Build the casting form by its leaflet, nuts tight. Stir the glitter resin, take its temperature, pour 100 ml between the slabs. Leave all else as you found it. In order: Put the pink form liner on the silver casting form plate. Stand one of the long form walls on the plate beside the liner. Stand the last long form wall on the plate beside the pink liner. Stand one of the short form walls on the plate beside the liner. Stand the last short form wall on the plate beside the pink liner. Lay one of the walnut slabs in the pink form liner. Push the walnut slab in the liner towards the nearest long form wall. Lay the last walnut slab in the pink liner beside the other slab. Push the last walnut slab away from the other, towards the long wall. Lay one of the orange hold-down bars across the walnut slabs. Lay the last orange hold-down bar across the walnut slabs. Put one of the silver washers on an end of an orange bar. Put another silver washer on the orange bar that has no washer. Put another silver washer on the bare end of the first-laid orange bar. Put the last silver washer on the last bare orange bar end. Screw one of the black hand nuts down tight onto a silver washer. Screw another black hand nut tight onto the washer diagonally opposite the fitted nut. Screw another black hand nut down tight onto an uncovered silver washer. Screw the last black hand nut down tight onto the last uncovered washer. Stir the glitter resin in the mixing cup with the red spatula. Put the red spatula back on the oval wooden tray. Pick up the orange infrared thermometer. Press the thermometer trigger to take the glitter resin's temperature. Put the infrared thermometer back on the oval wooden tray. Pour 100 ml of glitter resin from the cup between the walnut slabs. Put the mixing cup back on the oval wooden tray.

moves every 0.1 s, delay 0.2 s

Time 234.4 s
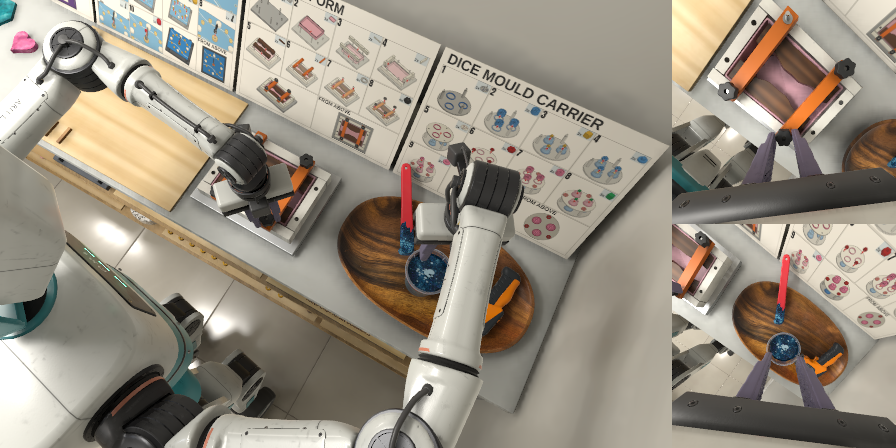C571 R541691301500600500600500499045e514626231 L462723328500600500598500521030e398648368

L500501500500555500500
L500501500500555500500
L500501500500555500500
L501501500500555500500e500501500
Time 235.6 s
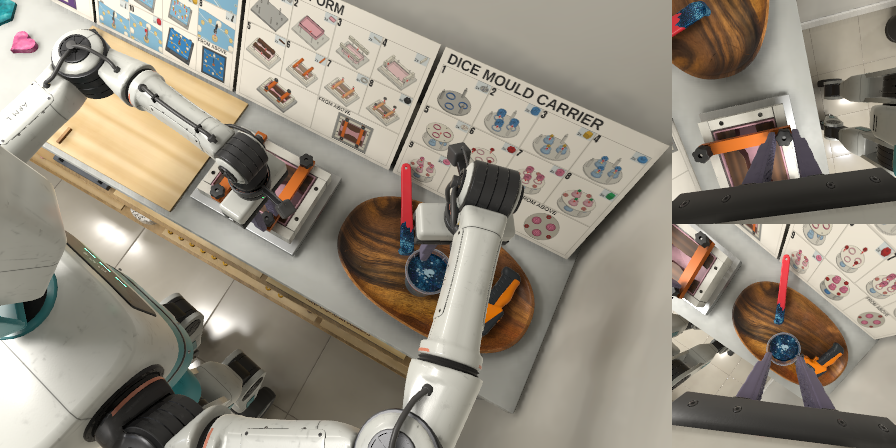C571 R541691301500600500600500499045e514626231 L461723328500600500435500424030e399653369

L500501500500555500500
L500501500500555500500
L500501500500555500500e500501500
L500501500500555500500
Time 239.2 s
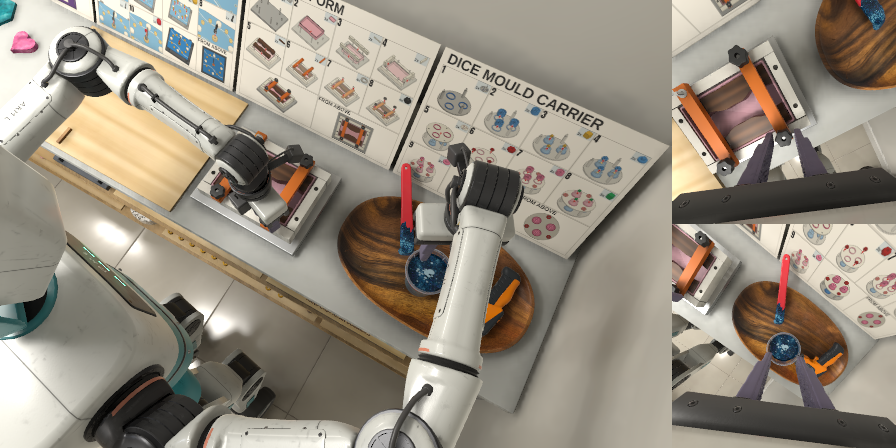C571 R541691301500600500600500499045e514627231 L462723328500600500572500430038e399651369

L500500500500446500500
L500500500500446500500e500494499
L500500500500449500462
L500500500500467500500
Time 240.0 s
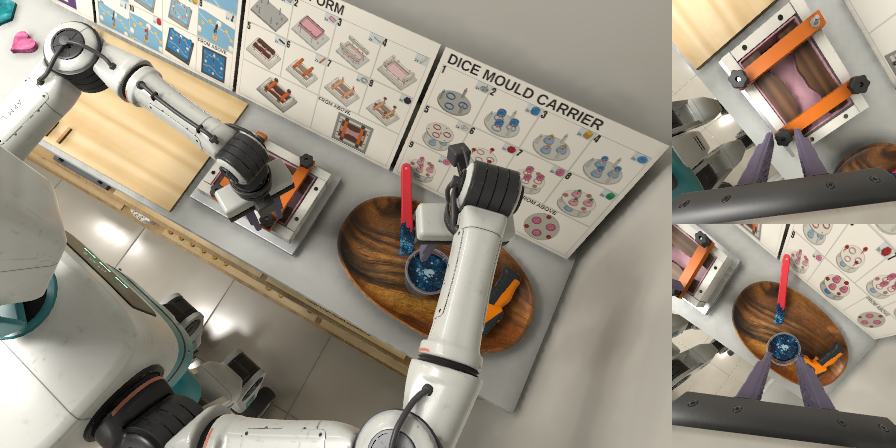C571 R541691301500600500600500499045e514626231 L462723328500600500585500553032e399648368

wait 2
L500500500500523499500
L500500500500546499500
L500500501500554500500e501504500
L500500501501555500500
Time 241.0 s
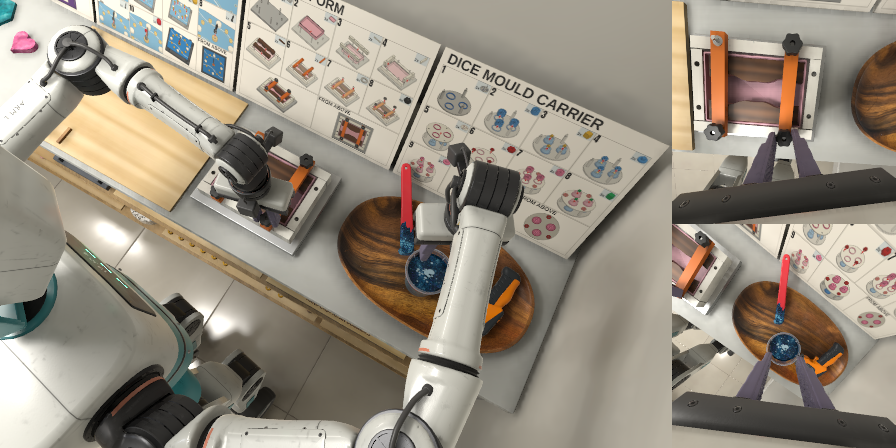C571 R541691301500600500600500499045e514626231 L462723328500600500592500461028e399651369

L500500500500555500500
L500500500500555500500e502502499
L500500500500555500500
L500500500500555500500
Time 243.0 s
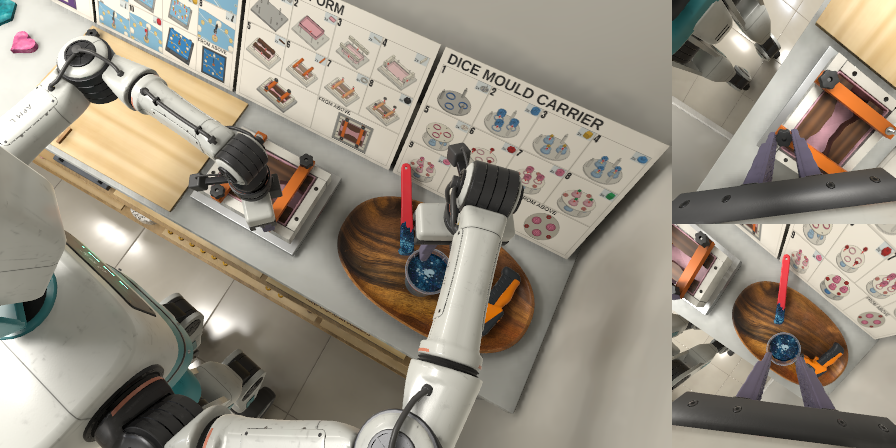C571 R541691301500600500600500499045e514626231 L461723328500600500486500599028e399656369

L501500500500499500500
L500500500500494500500
L500500500500477500500
L500500500500458500500e500498500
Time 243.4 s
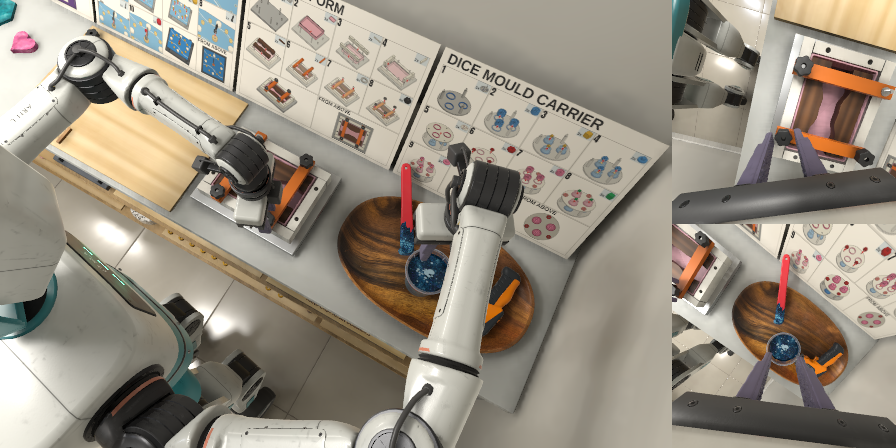C571 R541691301500600500600500499045e514626231 L462723328500600500512500599038e399657369

L500500499500449500500
L500500499500448500500e501496499
L500500500500449500500
L500500500500449500500
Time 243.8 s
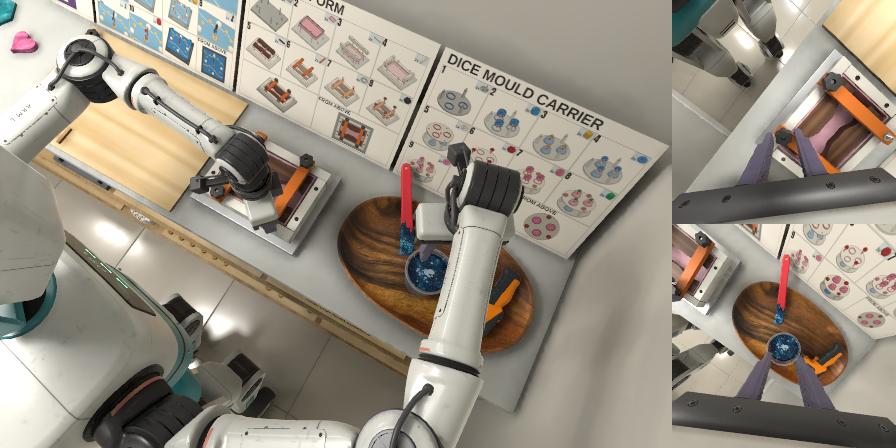C571 R541691301500600500600500499045e514626231 L462723328500600500460500592038e399656369

L500500500500448500500
L500500500500448500500e501496499
L500500500500448500500
L500500500500448500500
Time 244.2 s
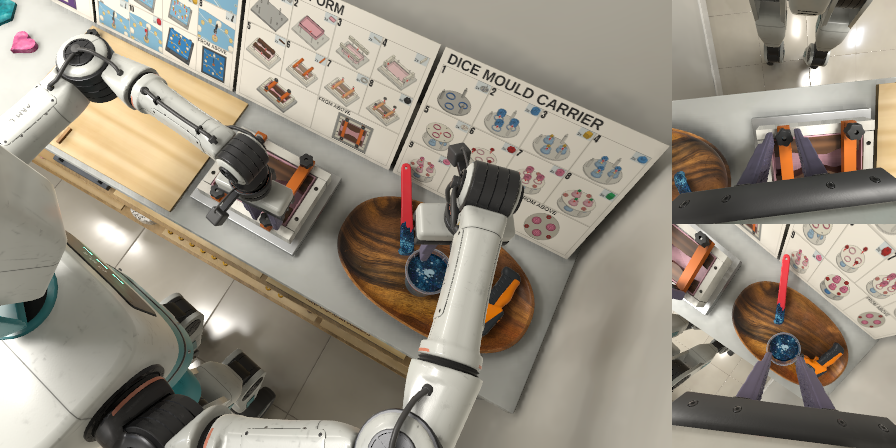C571 R541691301500600500600500499045e514627231 L462723328500600500407500537038e399656369

L499500500500449500500
L500500500500449500500e501496499
L500500500500448500500
L500499500500448500500
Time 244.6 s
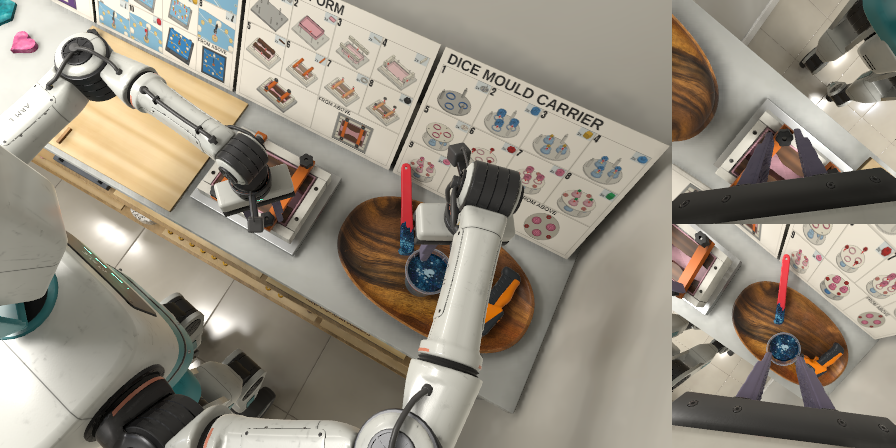C571 R541691301500600500600500499045e514627231 L462723328500600500408500460038e399655369

L500500500500448500500
L500500500500449500500e501496499
L500500500500449500500
L500500500500448500500
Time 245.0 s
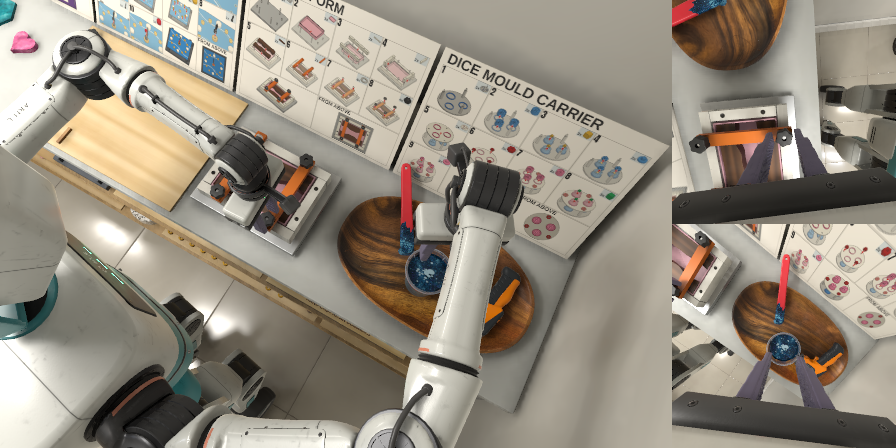C571 R541691301500600500600500499045e514627231 L462723328500600500463501407038e399654369

L500500500499448500500e499495500
L500500500499448500500
L500500500500448500500
L500500500500449500500
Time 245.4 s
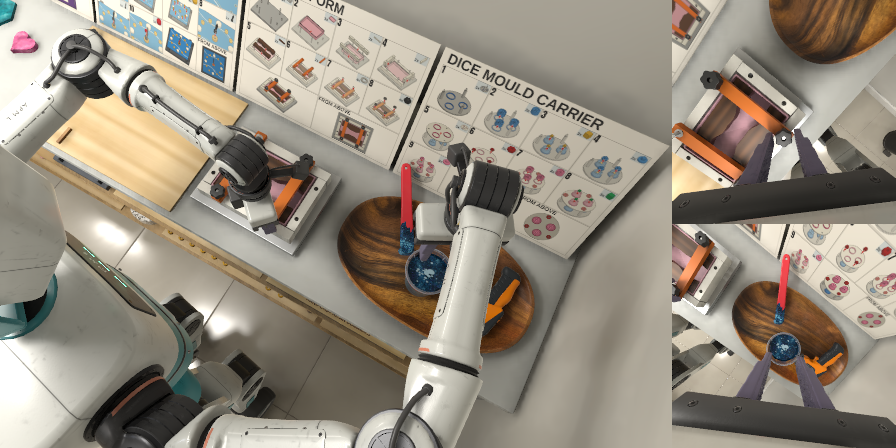C571 R541691301500600500600500499045e514627231 L462723328500600500539500408038e399652369

L500500500500449500500
L500500500500448500500e499495500
L500500500500448500500
L500499500500452500462
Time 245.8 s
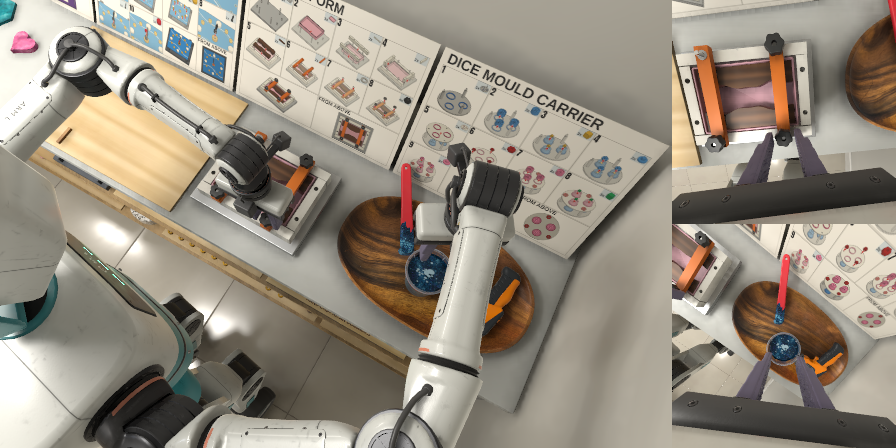C571 R541691301500600500600500499045e514627231 L462723328500600500593500463038e399651369

L500500500500469500500
L500500500500488500500
hold
hold
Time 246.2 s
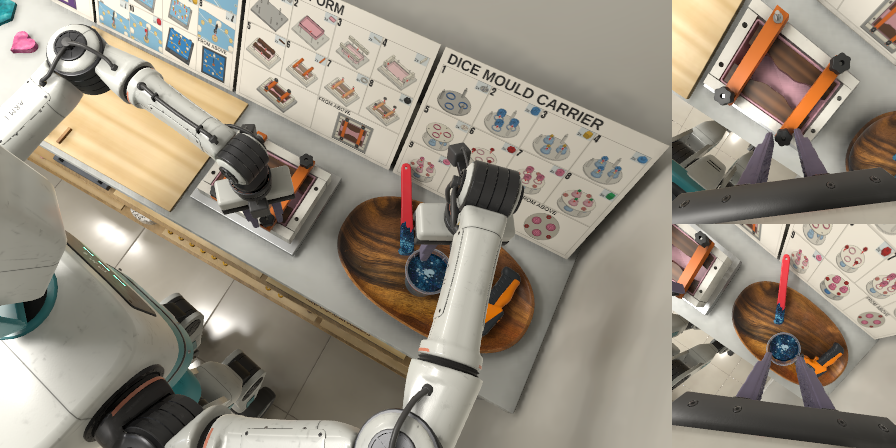C571 R541691301500600500600500499045e514627231 L462723328500600500596500527032e399650368

hold
hold
L500500500500522499500e500499500
L500500500500544500500
L500500500500551500500
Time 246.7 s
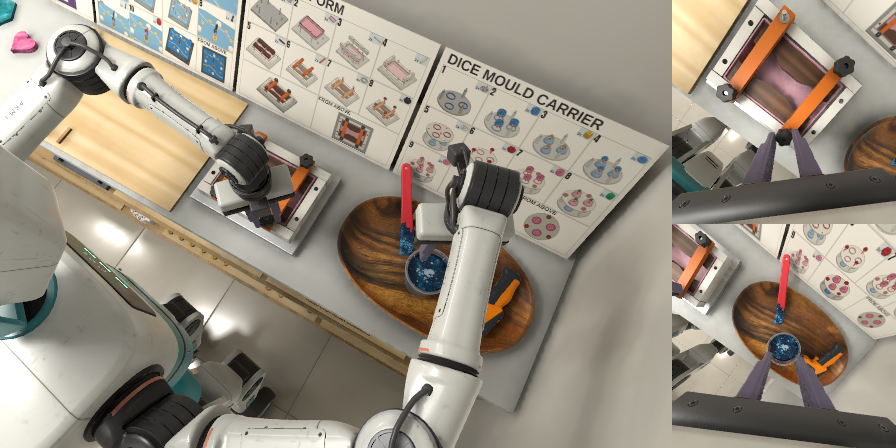C571 R541691301500600500600500499045e514627231 L461723328499600500597500525030e399650368

L500500500500552500500e499503501
L500500500500552500500
L500500500500552500500
L500500500500553500500e499502501
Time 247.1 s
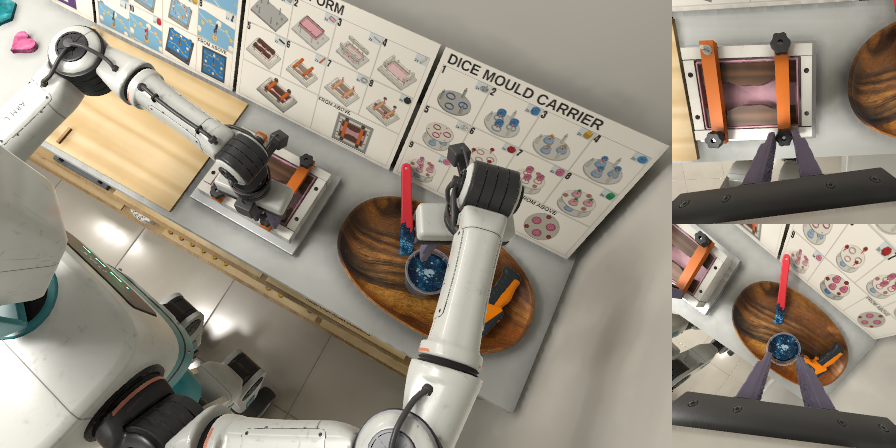C571 R541691301500600500600500499045e514627231 L462723328500600500587500450030e399651369

L500500500500553500500
L500500500500552500500
L500500500500552500500
L500500500500552500500e500500500
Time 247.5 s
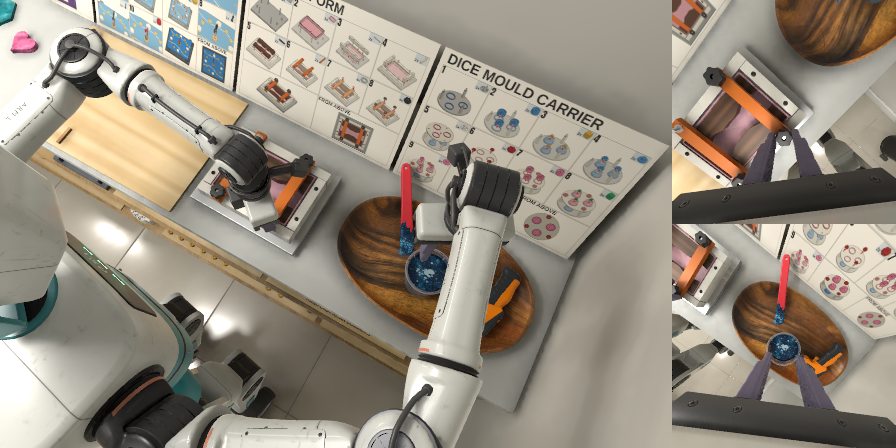C571 R541691301500600500600500499045e514627231 L462723328500600500525500403030e399652369

L500500500500552500500
L500500500500552500500
L500500500500553500500
L500500500500553500500e500500500
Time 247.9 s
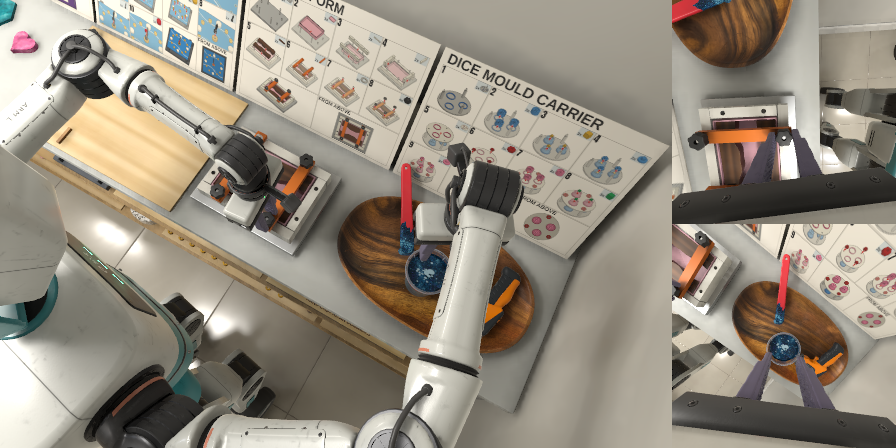C571 R541691301500600500600500499045e514627231 L462723328500600500449500414030e398653369

L500500500500552500500
L500500500500552500500
L500500500500553500500
L500500500500553500500
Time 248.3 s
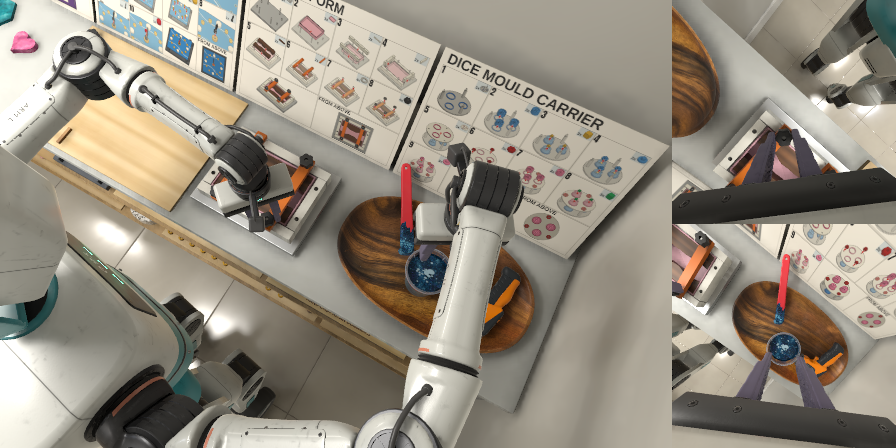C571 R541691301500600500600500499045e514627231 L462723328500600500403500475030e398654369

L500500500501553500500e501498499
L500500500501553500500
L500500500500553500500
L500500500500554500500
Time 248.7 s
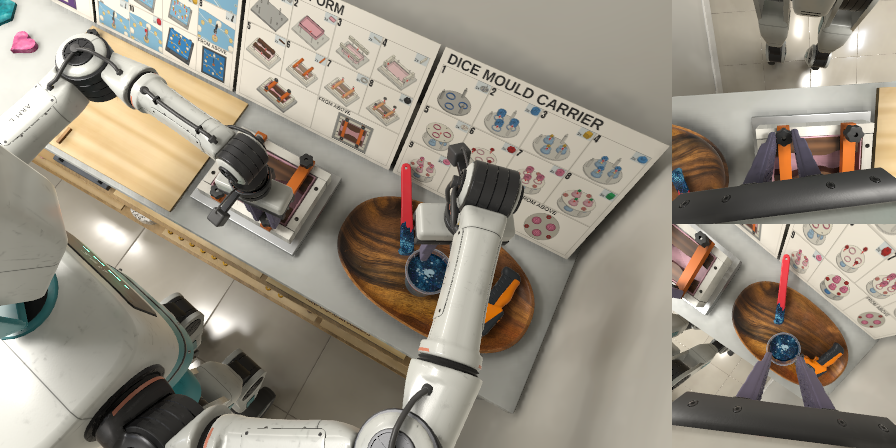C571 R541691301500600500600500499045e514627231 L462723328500600500414500551028e399655369

L500500500500554500500e500500500
L500500500500554500500
L500500500500549500500
L500500500500531500500
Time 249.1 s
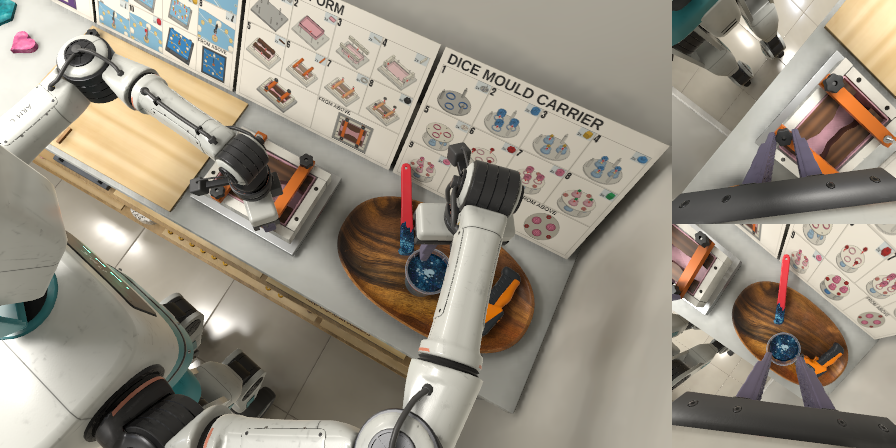C571 R541691301500600500600500499045e514627231 L462723328500600500477500597029e399656369

L500500500500512500500
L500500500500503500500
hold
L500500500500501500510
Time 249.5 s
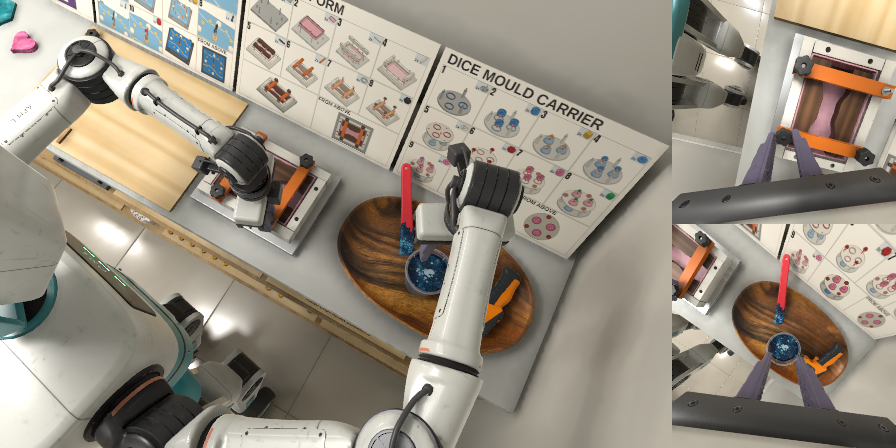C571 R541691301500600500600500499045e514626231 L462723328500600500513500599030e399657369

L500500500500501500509
hold
hold
L500498500
L500490500
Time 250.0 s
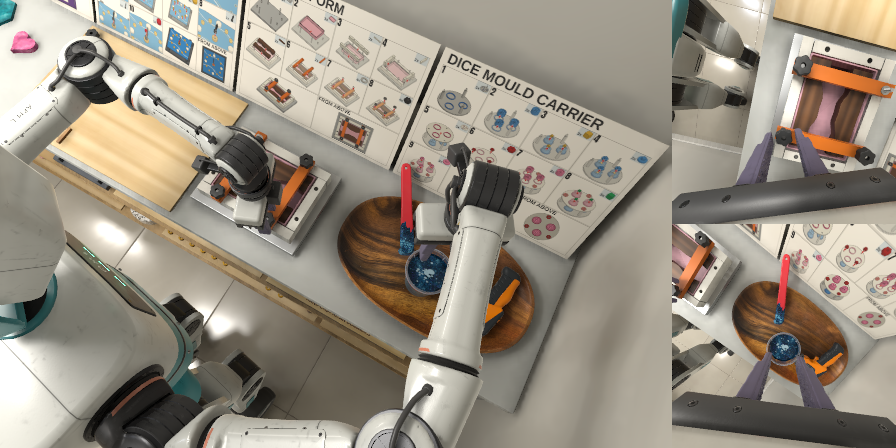C571 R541691301500600500600500499045e514626231 L462723328500600500514500599040e399657369

L497483503500498500504
L485485516500490500500e482489512
L472491530500481500500
L464496539500475500500
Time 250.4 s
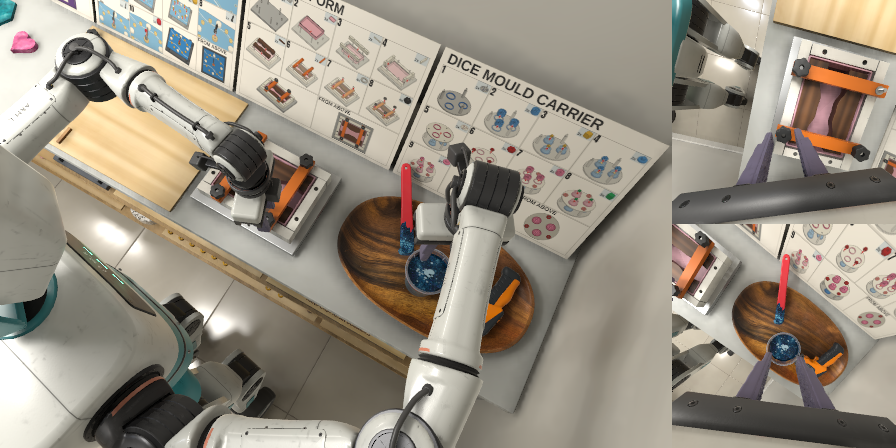C571 R541691301500600500600500499045e514626231 L461719329500600500513500599039e398655369

L462500542500472501500
L461502542500472501500
L460502542500472501500e450500516
L460501542500472501500e449499512
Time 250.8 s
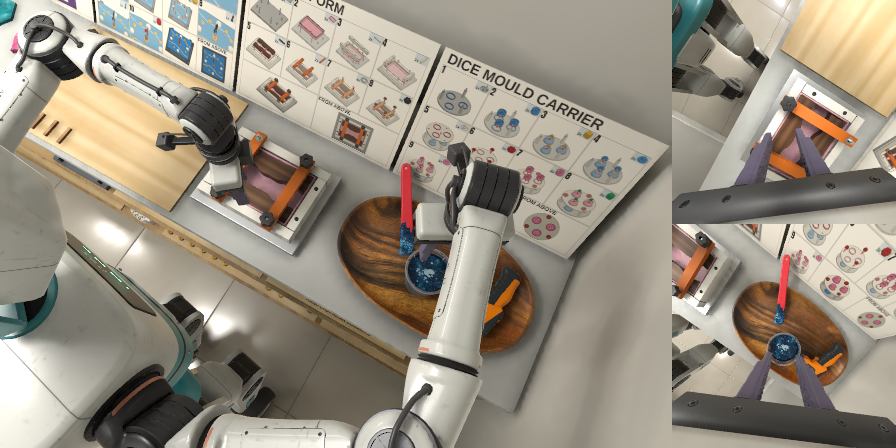C571 R541691301500600500600500499045e514627231 L447717344501600500478500598043e381654379

L460501542500472500500e448500508
L461502543500472501500e452501504
L461502543500473501500
L461502542500473501500
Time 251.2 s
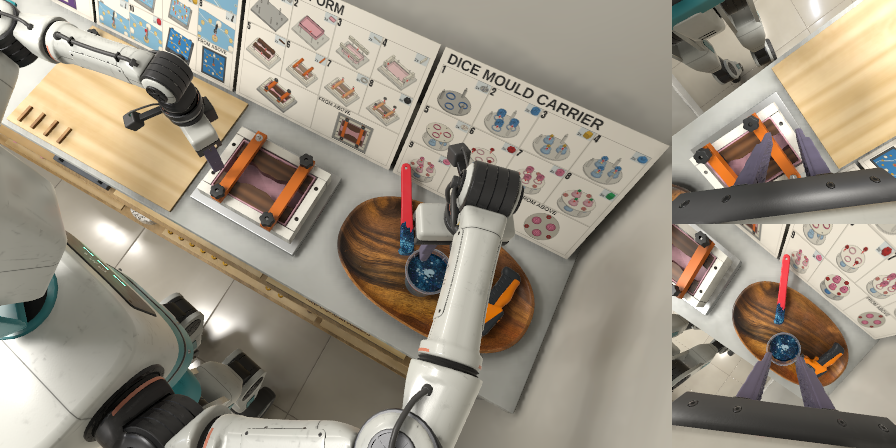C571 R541691301500600500600500499045e514627231 L430718363501600500440500580043e358654385

L460501542500472500500
L460501543501472500500
L461502543501473501500
L461502542500473501500e471498491
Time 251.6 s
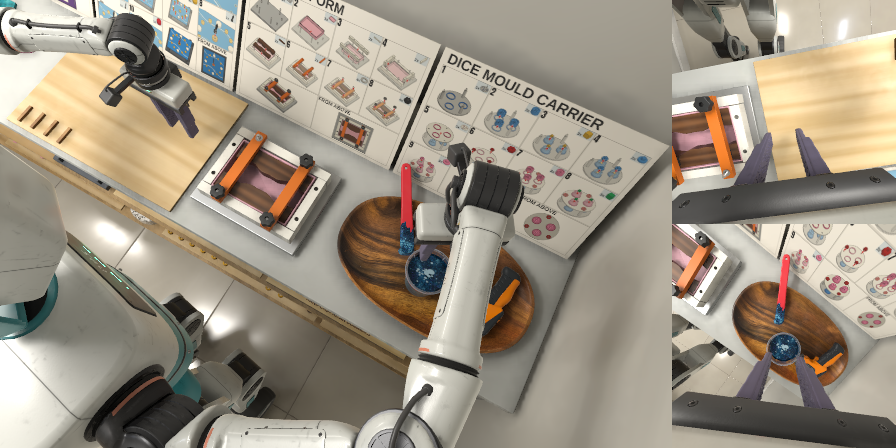C571 R541691301500600500600500499045e514627231 L413718382501600500412501548043e337656384

L461502542500472501500
L461501542500472500500
L460502542501472500500
L460501543501472501500
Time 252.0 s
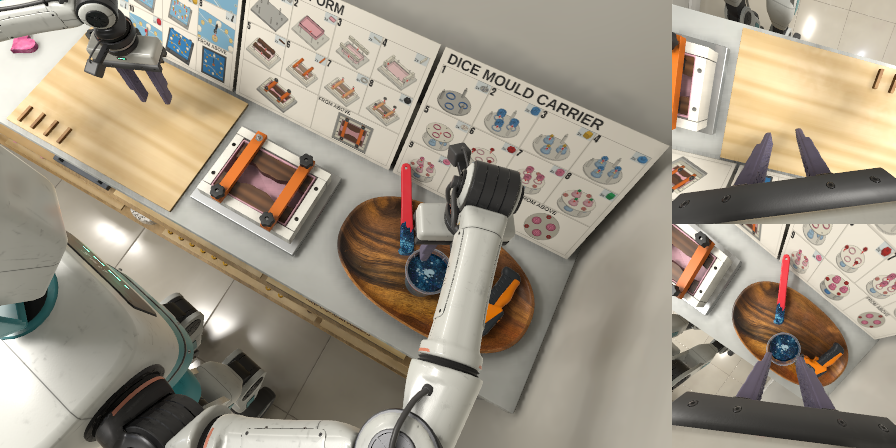C571 R541691301500600500600500499045e514627231 L396719400500600500400500507043e323656381

L461501543500473501500
L461502542500473500500
L460502542501472500500
L461501543501472501500e502497500
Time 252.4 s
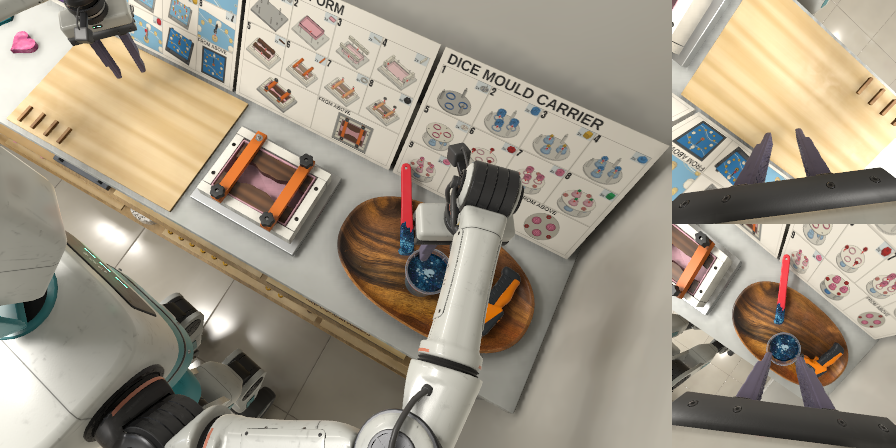C571 R541691301500600500600500499045e514627231 L378720419500600499406500465043e316657378

L461502543501472501500
L462501543501473501500
L462502542501473501500
L467504537501476500500
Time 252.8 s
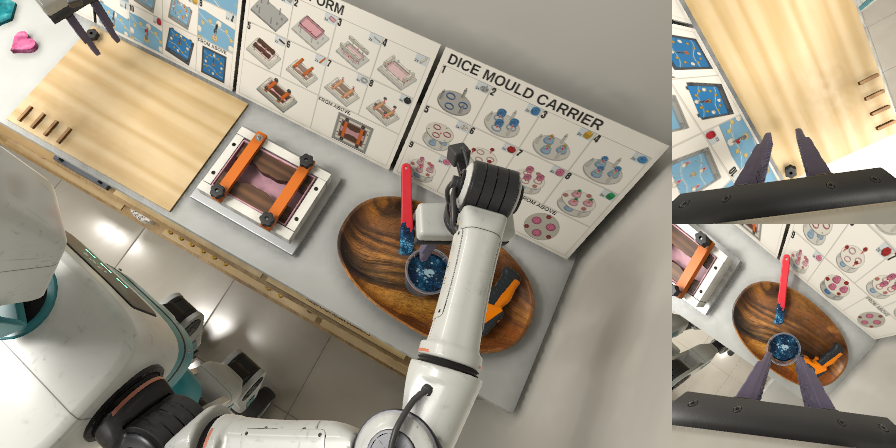C571 R541691301500600500600500499045e514627231 L361720438500600499429500429043e316657378

L471506533502479501500
L480511524502486501500
L492517511501494501500
L499515504
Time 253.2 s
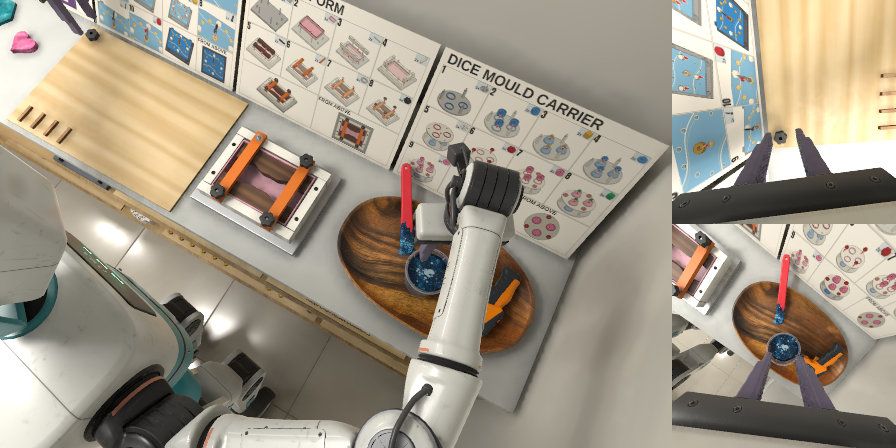C571 R541691301500600500600500499045e514627231 L345722454501600499460499408043e327658382

L500507502
hold
hold
L501502500
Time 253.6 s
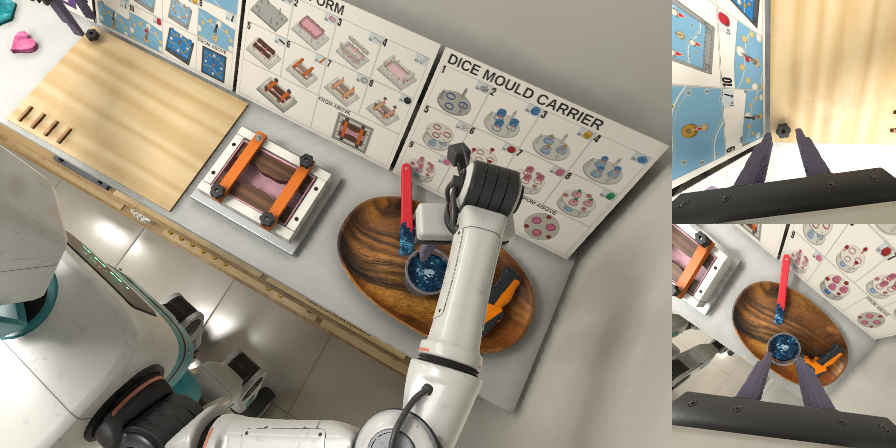C571 R541691301500600500600500499045e514627231 L343728457500600500466500406043e331660383

L500512500500499500500
L500522500500498500500
L500522500
L500515501
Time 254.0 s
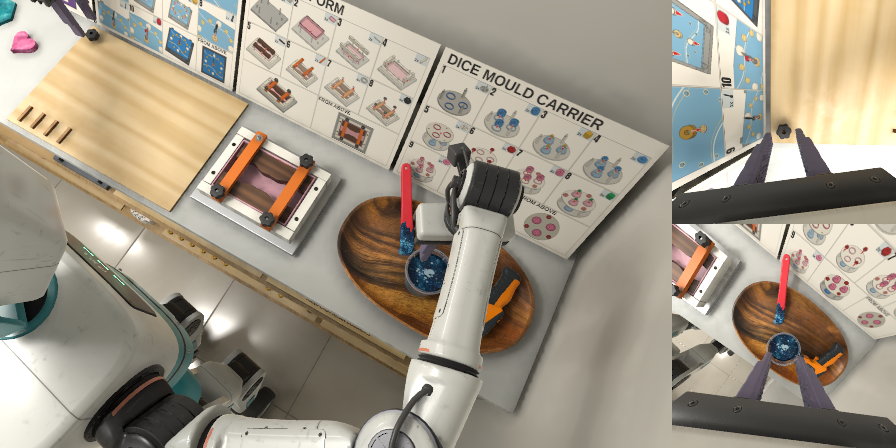C571 R541691301500600500600500499045e514627231 L343730457500600500466500406043e331661383

L501506500
hold
L500500500
hold
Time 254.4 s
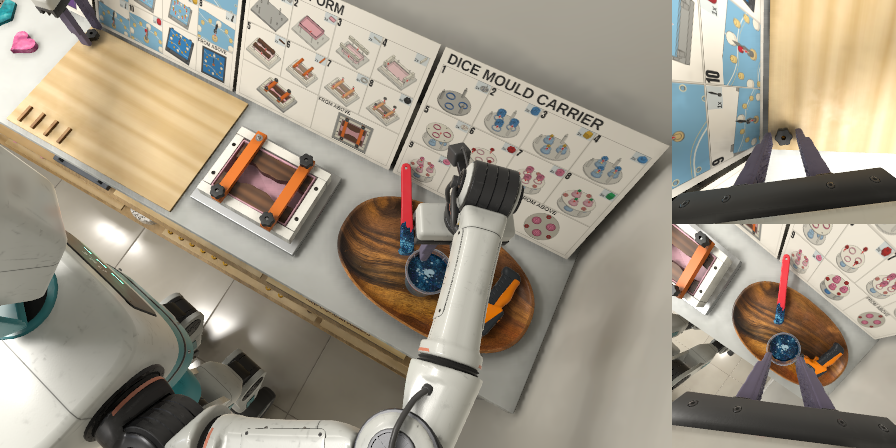C571 R541691301500600500600500499045e514627231 L343736457500600500467500406043e331664383

L500500500500500500460
L500500500500500500460
L500500500500500500460
L500500500500500500463
hold
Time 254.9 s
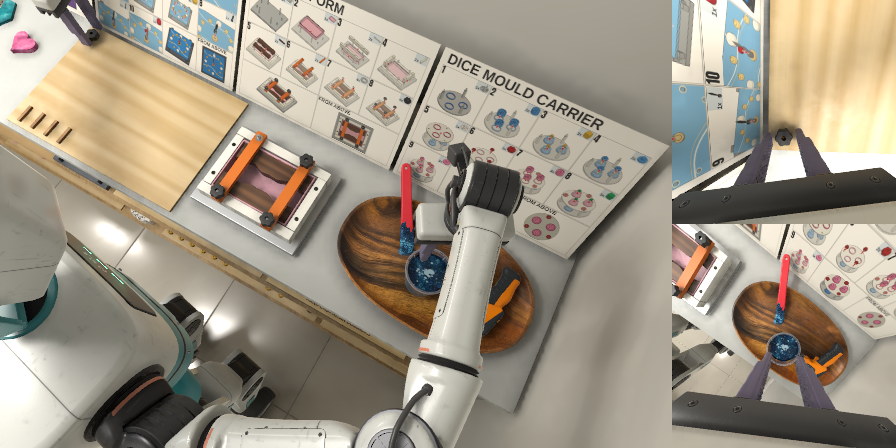C571 R541691301500600500600500499045e514627231 L343736457500600500467500406037e331664383

hold
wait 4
L500490500
L500479500
L501468500e497484500
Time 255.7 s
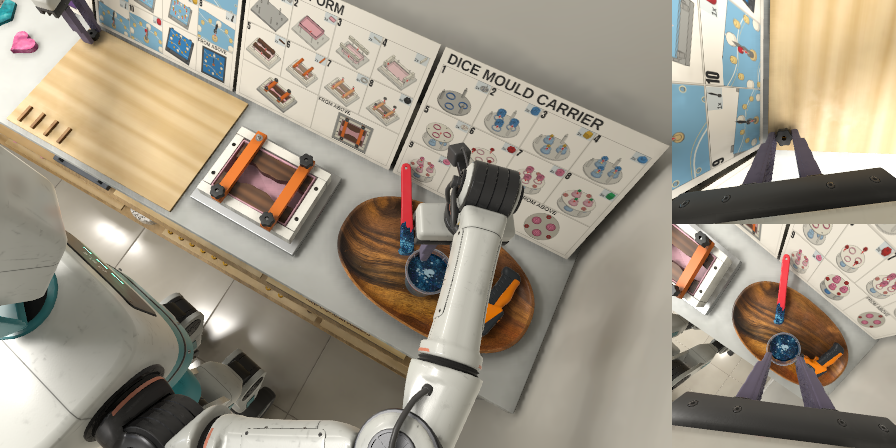C571 R541691301500600500600500499045e514627231 L343736457500600500467500406028e331664383

L503461498500498500500e497479498
L513463490500489500500e488483496
L526471481500479500500
L538484473499471500500
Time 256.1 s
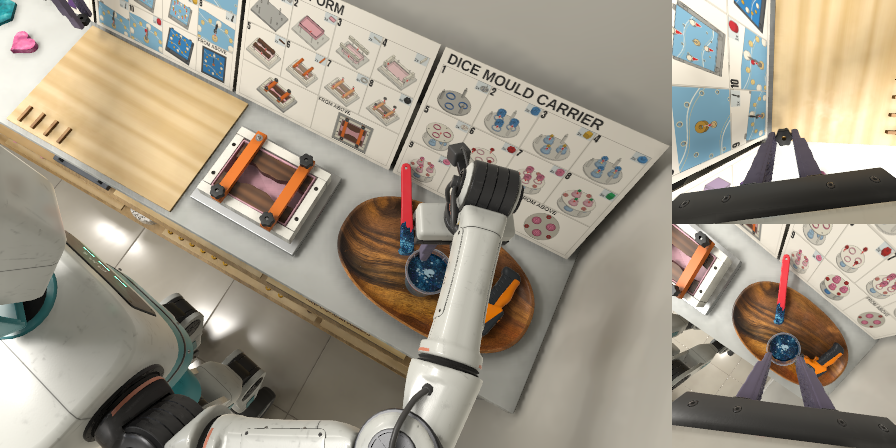C571 R541691301500600500600500499045e514626231 L345721456500600501470501404028e330657383

L545495468499466499500
L548500465499463499500
L549501465499462499500
L550501465499463499500
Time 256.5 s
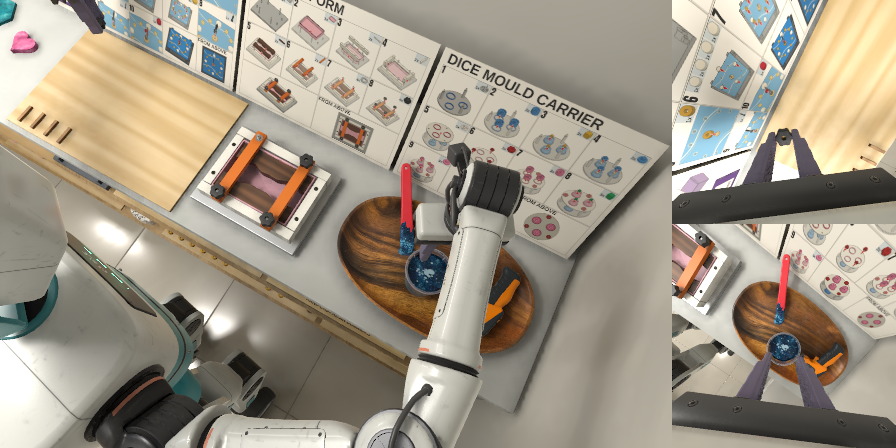C571 R541691301500600500600500499045e514627231 L361715444499600501515501401028e322655380

L550501465499463499500e512497505
L550501465499462499500e516496506
L549501465499462499500e518498506
L549501465499462499500e523498507
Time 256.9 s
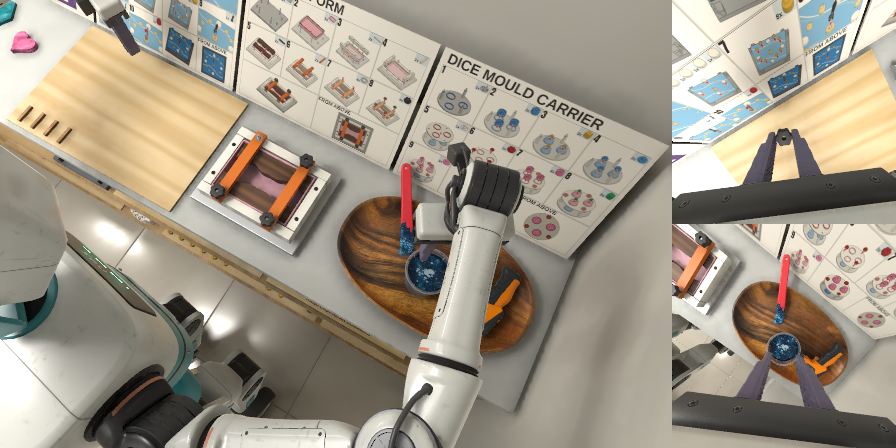C571 R541691301500600500600500499045e514627231 L383715429499600501566501425028e324655381

L549500465499462499500
L549500466499463499500
L549500466499463499500
L549500466500462499500
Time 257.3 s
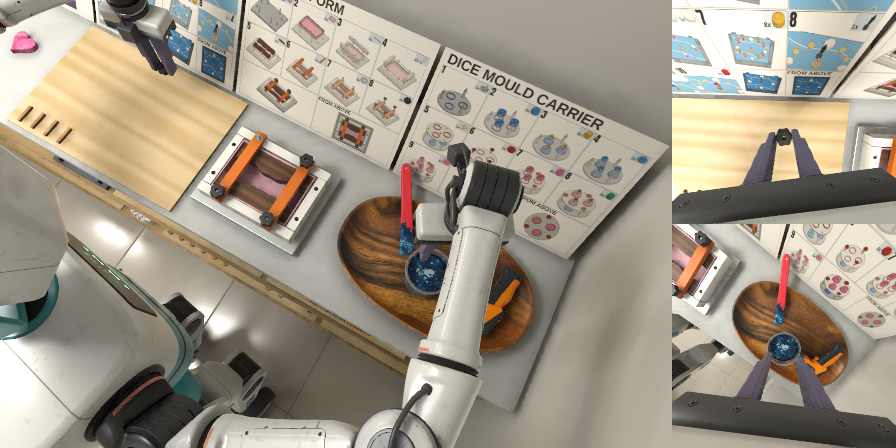C571 R541691301500600500600500499045e514627231 L404716414499600501596501473028e334654384

L548500465500462499500e538496503
L548501465500462499500e540496501
L548500466500462499500e541495498
L548501466500462499500
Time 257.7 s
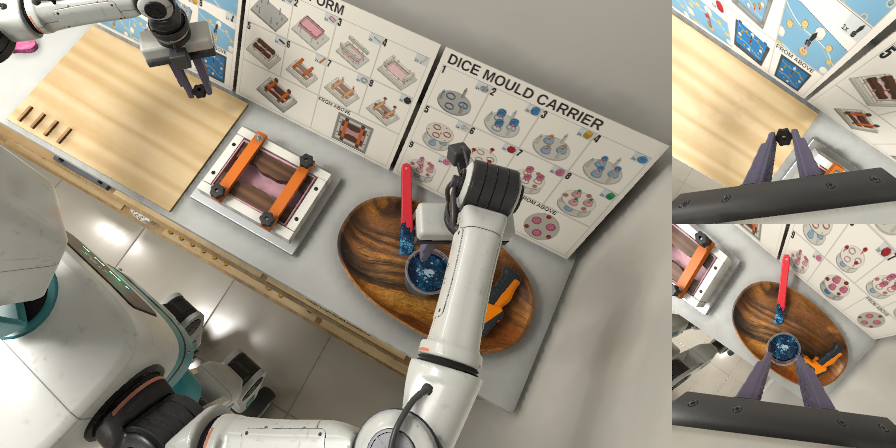C571 R541691301500600500600500499045e514627231 L425716398499600501596500529028e349653385

L548500467500463499500
L545501468500465499500
L540503472500469499500
L524506483500481499500
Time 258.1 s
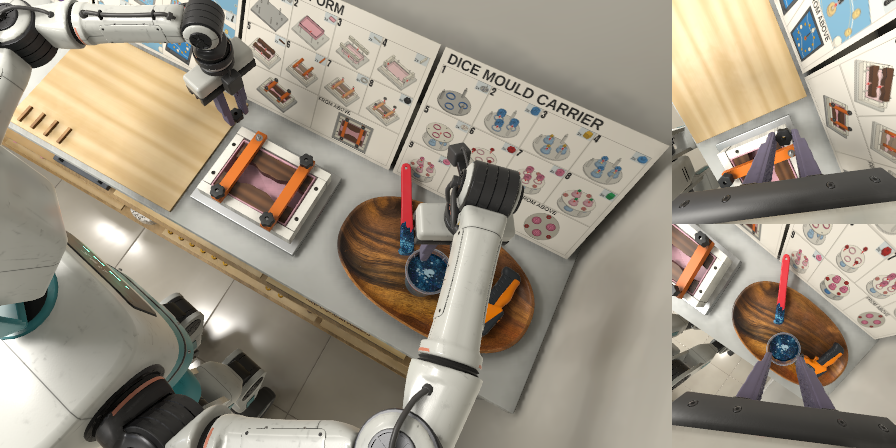C571 R541691301500600500600500499045e514627231 L446716383499600500566500575028e369652383

L508508494500493499500
L501506500
hold
L500500500
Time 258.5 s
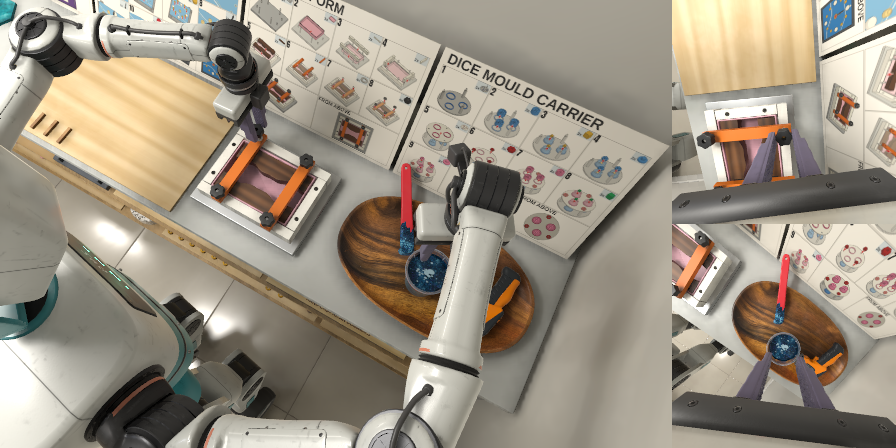C571 R541691301500600500600500499045e514627231 L454719377500600500546500589028e379653380

hold
hold
L499501500
L499502499
L500503499e500499500
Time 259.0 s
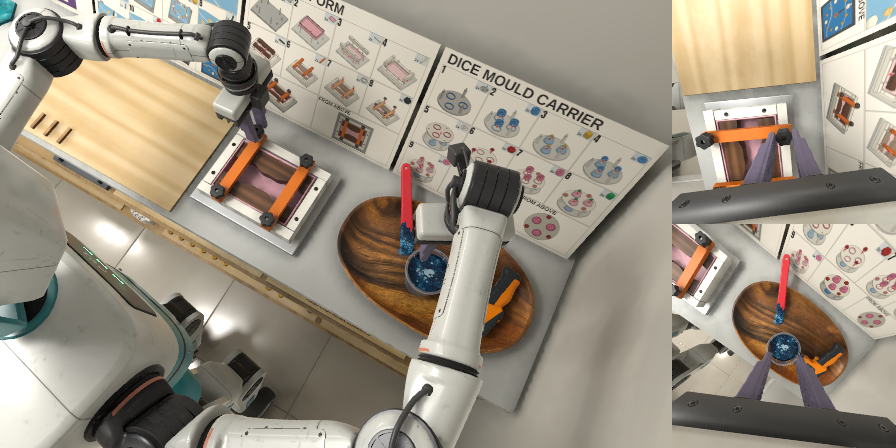C571 R541691301500600500600500499045e514627231 L454719377500600500546500589028e379654380

L500504500e500499500
L500504500e500501500
L500505500e500502500
L500505500e500501500
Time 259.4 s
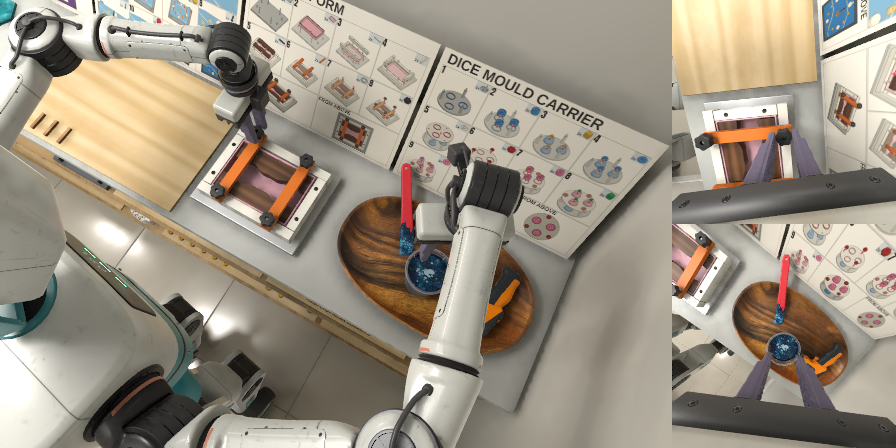C571 R541691301500600500600500499045e514626231 L454720377500600500546499589028e379654380

L500504500
L500503500
hold
hold
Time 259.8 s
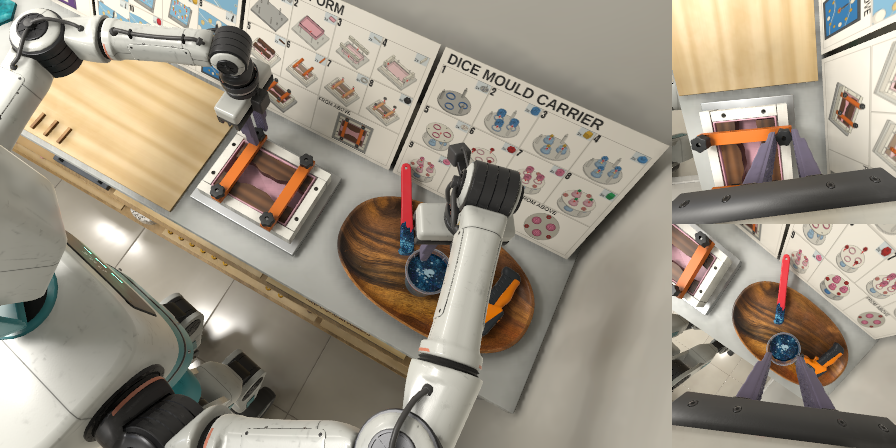C571 R541691301500600500600500499045e514627231 L454722377500600500546499589028e379654380

L499501500500523501500
L500501501500546501500
L500501501500554500500
L500501501500555500500e500501500
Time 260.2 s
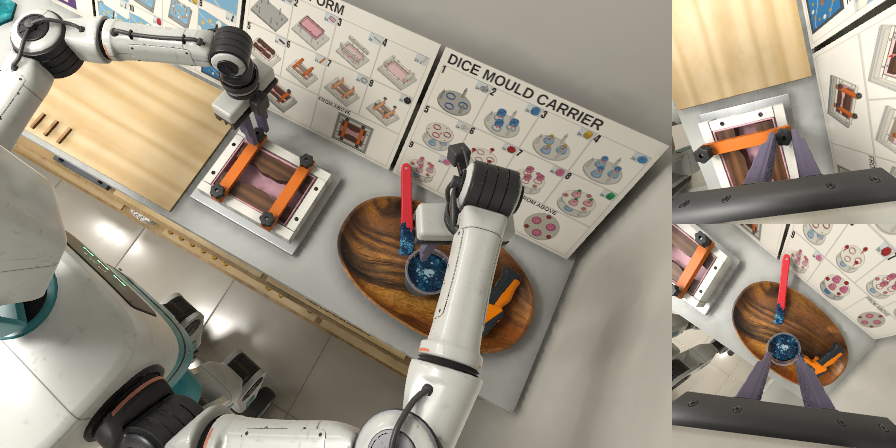C571 R541691301500600500600500499045e514627231 L454722377500600500566500575028e379655380

L500501501500555500500
L500501501500555500500
L500501501500555500500e500500500
L500501501500555500500
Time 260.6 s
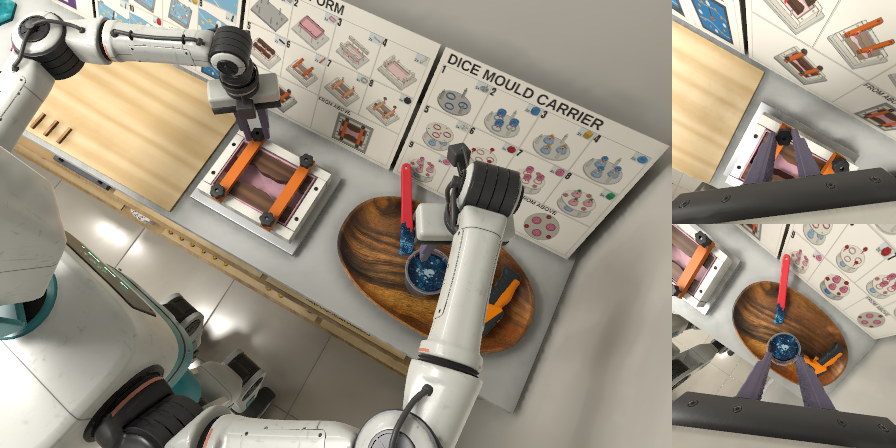C571 R541691301500600500600500499045e514626231 L454722377500600500600500502028e379656380

L500501501501555500500
L500501501501555500500e500501500
L501501501500555500500
L501501501500555500500
